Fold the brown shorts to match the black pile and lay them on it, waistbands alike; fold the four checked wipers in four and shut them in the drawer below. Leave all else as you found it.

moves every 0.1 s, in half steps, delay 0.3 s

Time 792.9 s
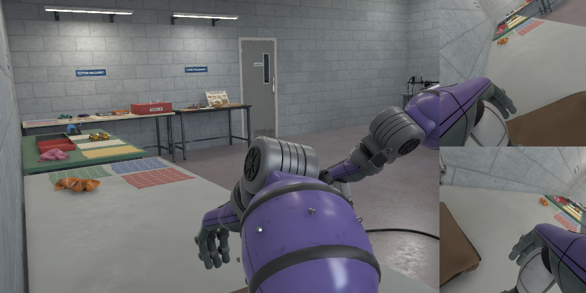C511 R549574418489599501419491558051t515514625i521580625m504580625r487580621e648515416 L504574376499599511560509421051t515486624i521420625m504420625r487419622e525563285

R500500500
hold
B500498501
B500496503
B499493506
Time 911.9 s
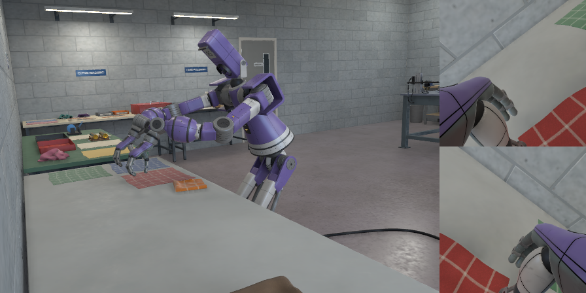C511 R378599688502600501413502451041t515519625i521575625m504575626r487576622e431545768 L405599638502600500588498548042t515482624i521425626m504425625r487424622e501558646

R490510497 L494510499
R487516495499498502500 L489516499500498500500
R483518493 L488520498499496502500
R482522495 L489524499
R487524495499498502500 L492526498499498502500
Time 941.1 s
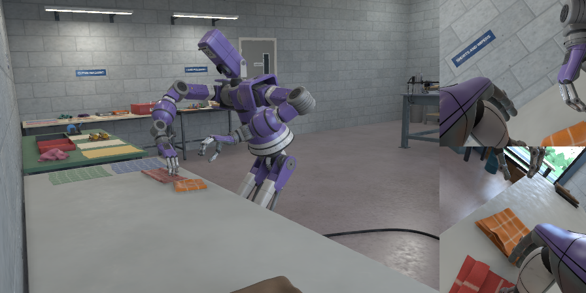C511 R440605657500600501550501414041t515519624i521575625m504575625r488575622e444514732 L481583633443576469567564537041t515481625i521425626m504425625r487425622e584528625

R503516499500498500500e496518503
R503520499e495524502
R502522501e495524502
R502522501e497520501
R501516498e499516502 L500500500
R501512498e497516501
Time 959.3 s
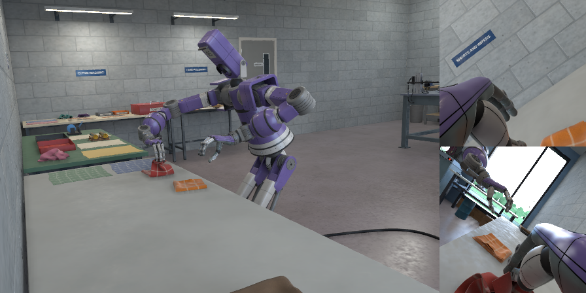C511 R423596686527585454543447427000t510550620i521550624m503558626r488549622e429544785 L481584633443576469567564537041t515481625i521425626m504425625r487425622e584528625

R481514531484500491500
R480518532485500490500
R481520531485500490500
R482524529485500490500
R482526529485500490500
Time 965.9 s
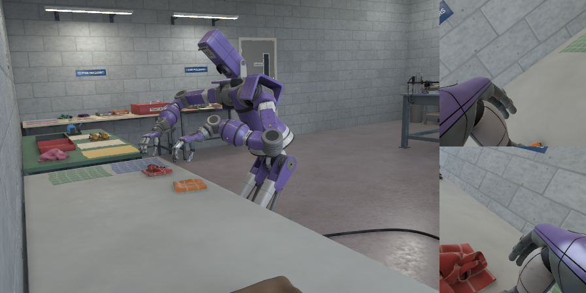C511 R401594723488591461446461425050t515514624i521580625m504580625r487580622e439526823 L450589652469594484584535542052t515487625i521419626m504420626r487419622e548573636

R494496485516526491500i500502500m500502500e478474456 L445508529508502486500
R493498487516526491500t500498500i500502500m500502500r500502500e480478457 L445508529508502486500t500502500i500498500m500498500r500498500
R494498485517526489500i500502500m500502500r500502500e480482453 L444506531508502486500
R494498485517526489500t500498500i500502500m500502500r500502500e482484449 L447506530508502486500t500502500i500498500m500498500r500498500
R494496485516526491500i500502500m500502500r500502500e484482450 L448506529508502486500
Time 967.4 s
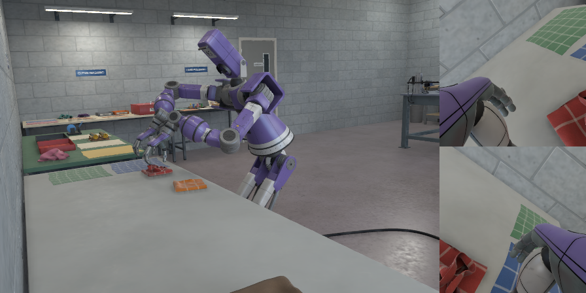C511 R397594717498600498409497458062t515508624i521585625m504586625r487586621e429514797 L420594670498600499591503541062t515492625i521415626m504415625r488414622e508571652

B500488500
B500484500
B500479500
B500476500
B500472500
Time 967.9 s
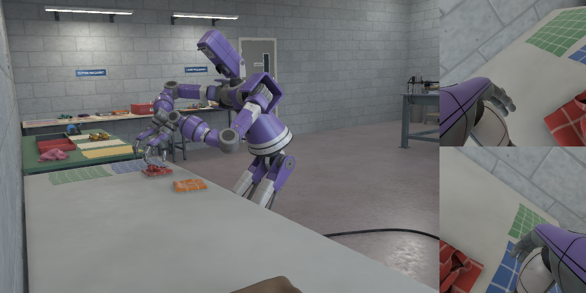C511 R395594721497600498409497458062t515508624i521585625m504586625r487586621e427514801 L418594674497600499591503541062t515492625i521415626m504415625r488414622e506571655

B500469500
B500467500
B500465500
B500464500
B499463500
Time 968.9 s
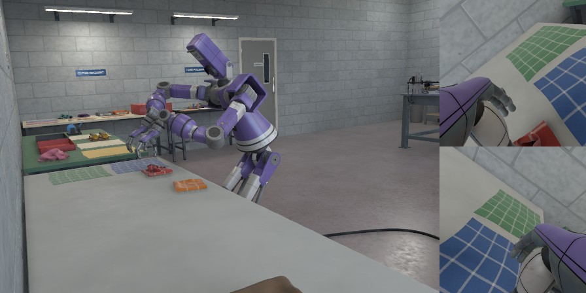C511 R378594753497600498409497458062t515508624i521585625m504586625r487586621e410514833 L401594706497600499591503541062t515492625i521415626m504415625r488414622e489571687

B500472500
B500475500
B500479500
B500483500
B500487500
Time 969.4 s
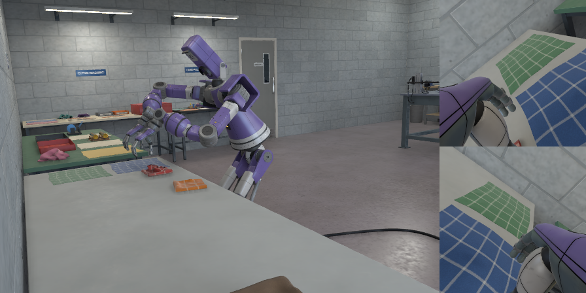C511 R370594767497600498409497458062t515508624i521585625m504586625r487586621e402514847 L393594720497600499591503541062t515492625i521415626m504415625r488414622e481571701

B500492500
hold
hold
hold
R500506500 L500506500
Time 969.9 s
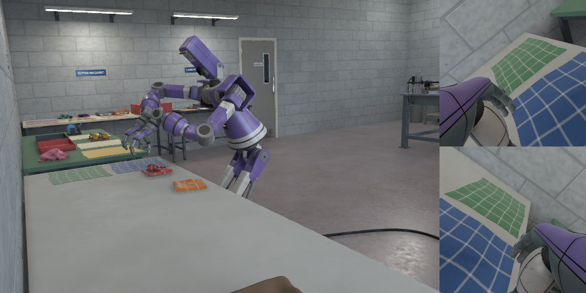C511 R367594773498600498409497458062t515508624i521585625m504586625r487586621e399514852 L390594725498600499591503541062t515492625i521415626m504415625r488414622e479571707

R499516502 L497514501
R500524500 L497524501
R501528498 L498530499
R501532498 L498534499
R501536498501502498500 L496536498
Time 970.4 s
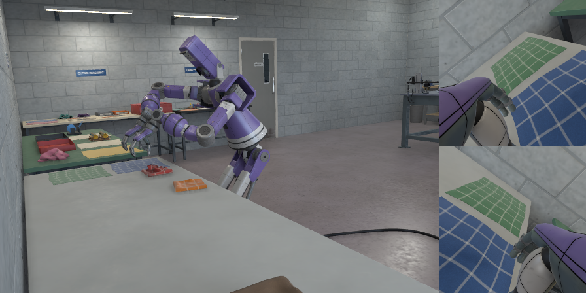C511 R368597773498600498409497458062t515508624i521585625m504586625r487586621e399516852 L389596725498600499591503541062t515492625i521415626m504415625r488414622e479572707

R500536500 L497536501
R500536500e497516485 L500538500501500498500
R500534500 L500534500
R500530500 L500530500
R500526500 L500526500
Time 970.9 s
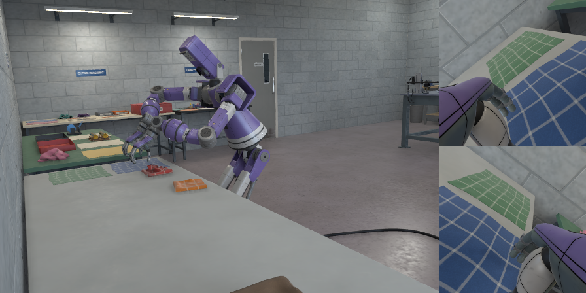C511 R368606772498600499409498458062t515508624i521585625m504586625r487586621e398521849 L389606725498600499591502541062t515492625i521415626m504415625r488414622e481575709

R500520500 L500518500
R500510500 L500508500
L500504500
hold
hold
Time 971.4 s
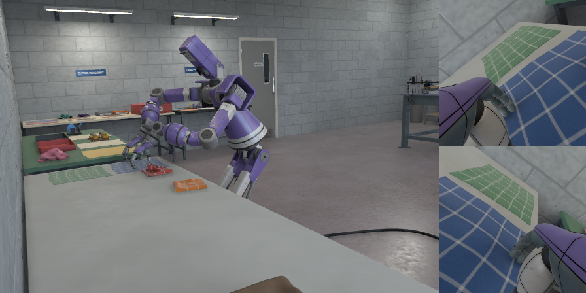C511 R368612772498600499409498458062t515508624i521585625m504586625r487586621e398525847 L389612725498600499591502541062t515492625i521415626m504415625r488414622e482577710

hold
hold
hold
L499500502
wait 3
R500502500
R500506500 L498504499
R500508500 L498508499
R500508500 L500508500
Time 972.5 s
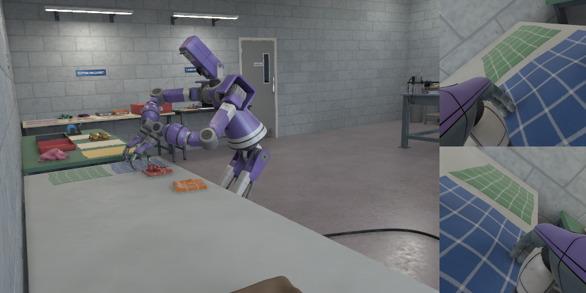C511 R368612772498600499409498458062t515508624i521585625m504586625r487586621e398525847 L389612725498600499591502541062t515492625i521415626m504415625r488414622e482577710

R500508500 L502508501
L500510500
R502510501 L500510500
hold
Lt501500500
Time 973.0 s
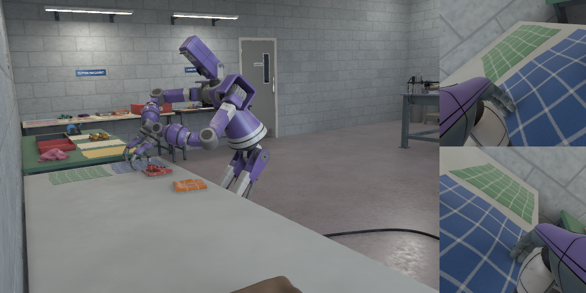C511 R367613772498600499409498458063t515508624i521585625m504586625r487586621e398526847 L389613725498600499591502541062t515492625i521415626m504415625r488414622e482577711

hold
Rt501500501 Lt501500499
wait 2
R501508503502500501500t502500500
hold
R500508500500500500500t501499500i500499500r500497500 Lt501497501r500505500
R500508500t501510500i500493500m500496500r500493500 Lt501489501i500504500m500503500r500506500
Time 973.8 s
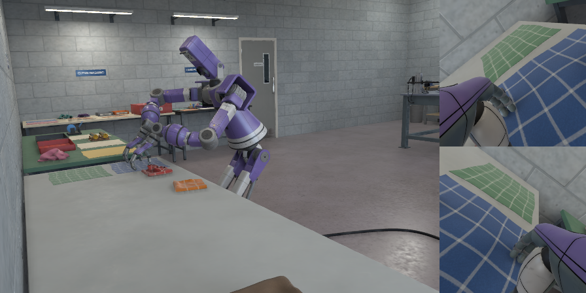C511 R368613772499600499409499458062t515509625i521585625m504586625r487586621e398525847 L389613725498600499591502541062t515493624i521415626m504415625r488414622e482577711

Rt501522498i499487499m500493499 L500510500t501481499i500509499m500505499
R500510500t502529496i499484499m500491499r500496500 Lt502477497i500511499m500506499
Rt502528493i500484497m500489498r500494500 Lt503472494i499515498m500510499r500504500
Rt499486501i501507501m500501501r500501500 L500508500t501485497i500510498m500509499r500507500
R500500500i501514502m500505502 L500500500t500497500i500506499m500507500r500509500
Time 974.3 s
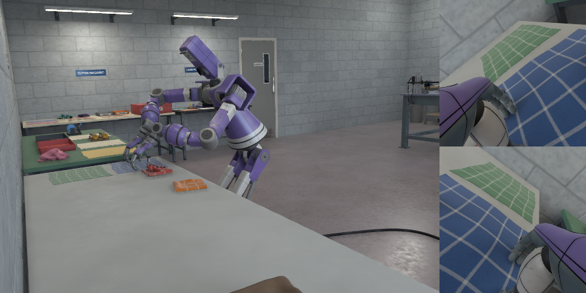C511 R368613772499600499409499458034t516526623i520573625m504579624r487579622e398525847 L389613725499600499591502541041t515477623i521423625m504419624r488420622e482577711

R500500500t499479503i500518502m500508502 Lt499501501i500503500m500505500r500509500
Rt500489501i500508500m500504501 Lt500500501i500503500m500504500
Rt500493501i499500500 Lt500498500i500503500m500504500r500504500
Ri500497500 Lt500497500i500503500m500503500r500503500
Ri500497500 Li500503500m500503500r500504500
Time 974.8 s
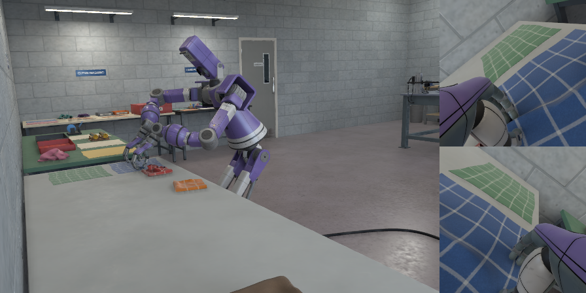C511 R367613772499600499409499459051t515516624i521584626m504580625r487580621e398526847 L388613725498600499591502541016t516464621i521434624m504431624r488431622e482578711

Ri500498500 Lt500501501i500501500
Rm500501500 Lt499503502i500499501m500501501r500503500
Lt499505502r500502500
Lr500502500
Rt501498500 Lt500503501r500502500
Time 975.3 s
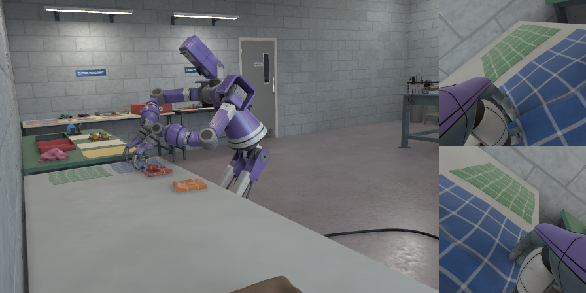C511 R367613772499600499409499459053t515513625i521580626m504581626r487580621e398525847 L388613725498600499591502541012t516463622i521437624m504435624r488436622e482577711

Lt500502501i500499501
Rm500500499 Lt500502501
Rt501499500 L500502500499500502500t500503500i500499500r500499500
R502506501501500498500i500498500m500498500r500498500 Lt500504500r500497500
R502508501t500503500m500499500r500495500 L500504500499500502500t500506500i500497500m500498500r500494500
Rt501517498i500490499m500495500r500495500 L500506500t500504501i500499500m500500501r500496500
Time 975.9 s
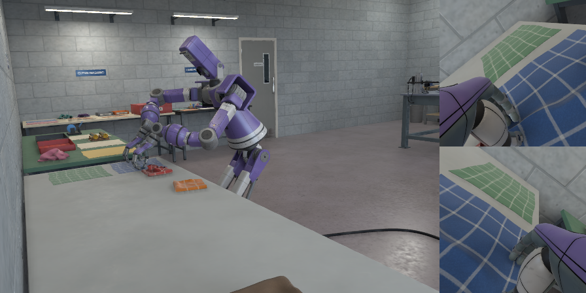C511 R367613772499600499409499458053t515512625i521580626m504581625r487580621e398525847 L388613725498600499591503541017t515467624i521436625m504435625r488439622e482578711

Rt502531493i500483497m500492498r500496500 Lt500504501
Rt503536489i500480495m500489497r500496500 L500508500t500500501r500503500
Rt502525491i500483496m500489498r500493500 L500510500t501492499i500505499m500502499r500505500
R500504500t501510497m500491500r500492500 L503510499500500500500t502484496i500509498m500504498
R498506499t500502501i499494499r500492500 L501510498t503475491i500514496m501507497r500503500
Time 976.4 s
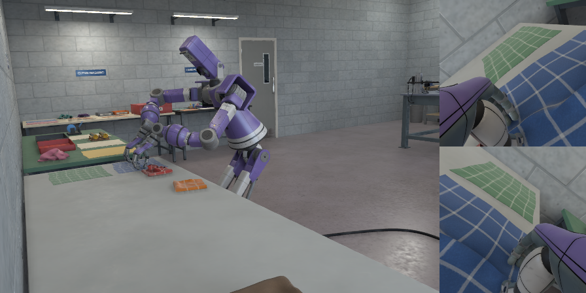C511 R367614772500600500409500458011t517541619i521563623m504571623r487574622e398526846 L388613725496600498591504541020t515470624i521434625m504435626r488435622e483578711

Rt500500502i499494500m500497501r500493500 Lt503478491i499512496m501508498r500502500
R499508502500500500500t500499502m500498501r500494500 Li499510497r500503500
Rt500499501m500498500r500495500 L500506500t502484492i499511496m500505499
R501510503500500500500t500502500i500495499m500497500r500496500 L500508500i500512496r500503500
Ri500495499m500497500r500497500 L501510498500500500500t502483492i500513496m500505499
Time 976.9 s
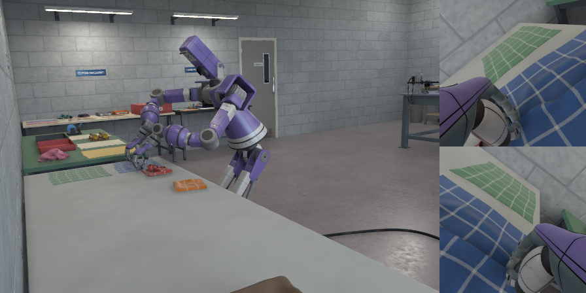C511 R367613772499600499409499458001t516544619i520558624m504562624r487562622e398526846 L388614725496600499591504541000t516456621i520442623m505442623r488440622e483578711

Rt501512496i500490497m500495499 Lt502482492r500502500
Rt501514494i500488495m500494498r500498500 L500510500500500500500t502480490i499515495m500505498r500502500
R501510503502500501500t502520490i500484493m500493497r500498500 L500510500498500499500t502479489i499516494m500505498r500502500
Rt502521489i499483493m501493497r500498500 L500510500498500499500t502477489m500506498r500502500
R502510501500500500500t502520490 Lt503476487i500517493
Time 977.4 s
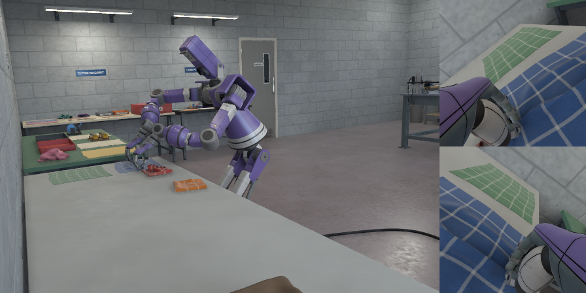C511 R367613772499600499409498458000t517544620i521557624m504558624r487557622e398526847 L388614725495600499591505541000t517456621i521442624m504445623r488444622e483578711

R502510501500500500500t502520490i498482493m500494498r500498500 Lt503475487i500518493m500506497r500501500
Rt503520490m500493498 Lm500506497r500502500
Ri500481492r500498500
Rt504520489i500481492m501492497r500498500 Lt501475487
R501510503t503521489m501492497
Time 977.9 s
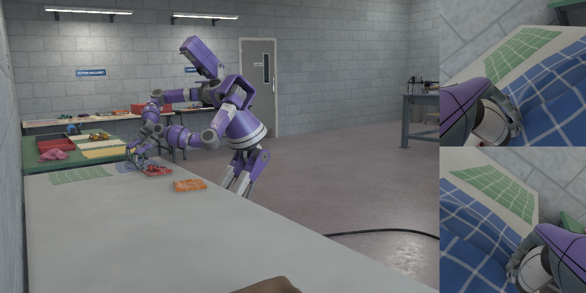C511 R367613771497600498409497458000t515547620i520557625m504557624r487554622e398526847 L388613725494600498591506541000t518455621i524443625m504449622r488446622e484578711

Ri497481492m501492497r500498500 Li495519492m501503499
Lt501475486r500501500
Rm500492497 L501510498t502475486m500504499
Li501521492
Ri502480491r500499500
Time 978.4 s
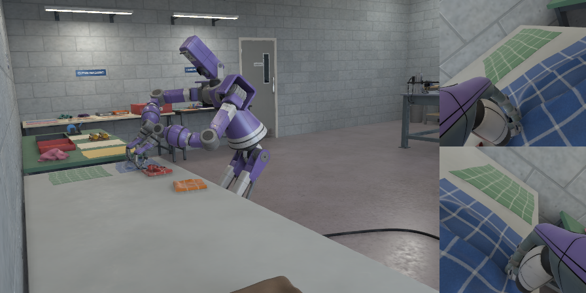C511 R368613772497600498409497458000t516551619i518555625m504555624r487551622e398526847 L388613726494600498591506541000t517454622i518441625m504450622r488448622e483579711

Rt504519490 Lt502475486
Li504521492r500501500
hold
Rm501492496 Lt502474486m501503499
hold
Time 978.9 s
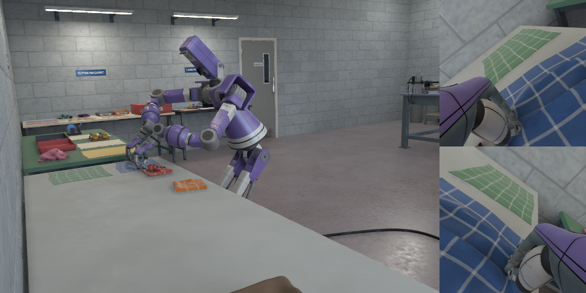C511 R367613772497600498409496458000t515551619i521554625m503554624r487550622e398526847 L388613726494600498591506541000t518454622i516442625m504451622r488449622e483578711

R502508501 L501510498i502522491
R502500501 L502502496r500501500
R499490502500500500500 L501492498t500474485m500504498
R497476501r500499500 L499478497t499474485
R497464501499500502500i498480491 L497464496
R497458501500500504500 L497458496498498499500
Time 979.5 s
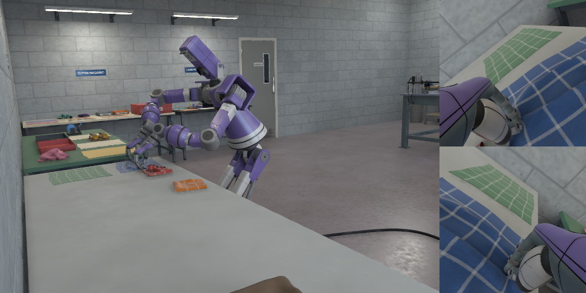C511 R367613772497600499409497458000t515551619i521555625m503554624r487550622e398526848 L388613725495600498591506541000t521453622i523442626m505453622r488450622e483578710

R496458500t504519490 L496456498
R494458499498500504500m501491496e502472508 L496458498499500502500
R493456496497500505500t504519489 L495458497497500505500
R493456496497500505500t504519489i497479491r500499500 L493456496496500507500
R493458496497500505500 L490456497497500505500
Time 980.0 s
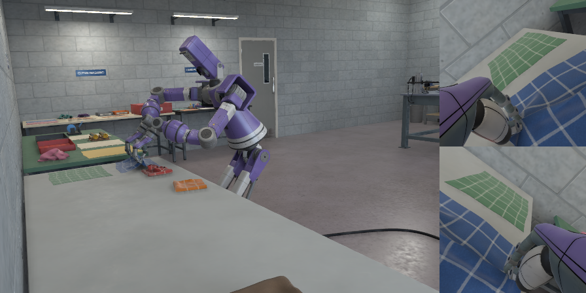C511 R366603772495600498409494459000t515552619i522554625m503554625r487549622e399520851 L388603724495600497591506542000t521453622i524442626m504454621r488450622e481575709

R491458495497500505500i497479490m501490495 L490458497497500505500
R489458494498500508500t504520489r500499500 L489460496496500507500
R489460496498500508500 L489460496496500507500
R487460495496500507500e503482504 L487458495498500508500e490482490
R485460494495500509500t505521488e503480499 L485458494497500510500
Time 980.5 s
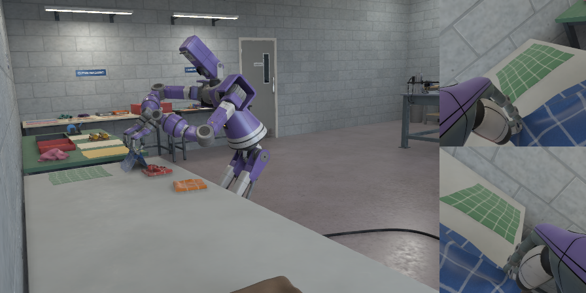C511 R364591771489599495410488459000t515551620i522553626m503553625r487548622e399516853 L385591723489599494590512542000t521453622i524442626m504454621r488450622e478571708

R484460491495500509500 L484462491495500509500
R484464491495500509500 L484464491495500509500
R485470494498500508500 L485470494496500507500
R487474495498500508500 L487474495496500507500
R491482495 L491482495499500506500
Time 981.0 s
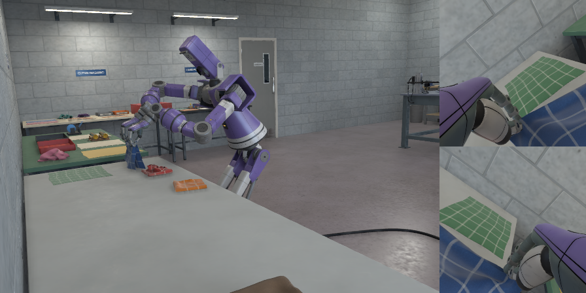C511 R360580769481598491411479459000t514552620i522553626m503553625r487548622e400511854 L381580721482598491589521541000t521453622i524442626m504454621r488450622e475567706

R495492497 L495492497
hold
hold
hold
hold
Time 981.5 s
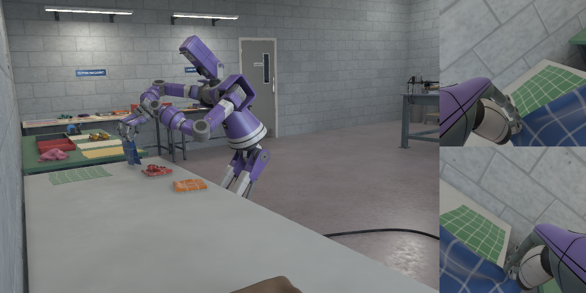C511 R357575768477597490412475460000t514552620i522553626m503553625r487548622e400510854 L378575720477597489588525541000t521453622i524442626m504454621r488450622e474566706

hold
hold
hold
hold
hold
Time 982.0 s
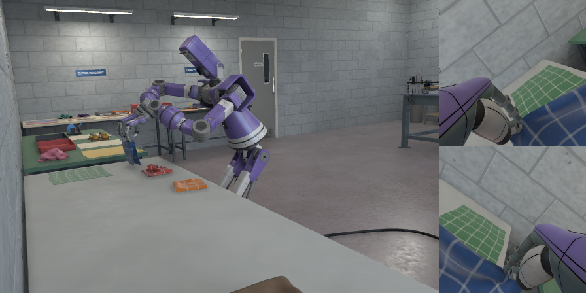C511 R357575768477597490412475460000t514552620i522553626m503553625r487548622e400510854 L378575720477597489588525541000t521453622i524442626m504454621r488450622e474566706

hold
hold
hold
hold
hold
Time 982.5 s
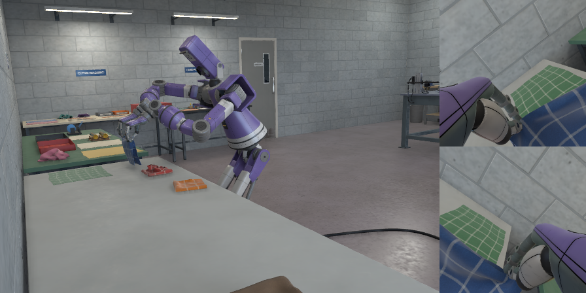C511 R357575768477597490412475460000t514552620i522553626m503553625r487548622e400510854 L378575720477597489588525541000t521453622i524442626m504454621r488450622e474566706

hold
hold
hold
hold
hold
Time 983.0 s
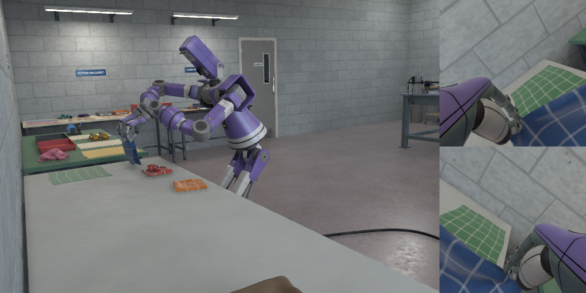C511 R357575768477597490412475460000t514552620i522553626m503553625r487548622e400510854 L378575720477597489588525541000t521453622i524442626m504454621r488450622e474566706

hold
hold
R500502500499500502500
R502508501498500504500 L504506502499500502500
R505514503497500505500 L505514503497500505500
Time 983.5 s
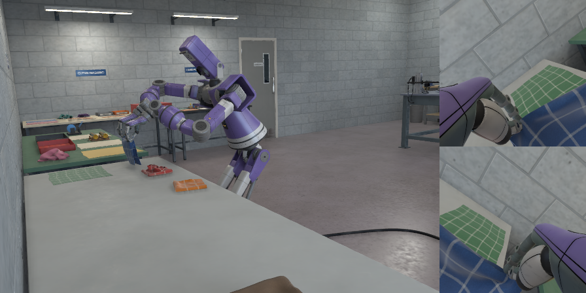C511 R357575768477597490412475460000t514552620i522553626m503553625r487548622e400510854 L378575720477597489588525541000t521453622i524442626m504454621r488450622e474566706

R510520503495500509500 L509522505495500509500
R514526503494500511500 L512526507494500511500
R517530507493500512500 L518528510495500513500
R519528508493500512500e500524509 L518526510495502513500
R522528510493500512500e500520504 L521526512493502512500
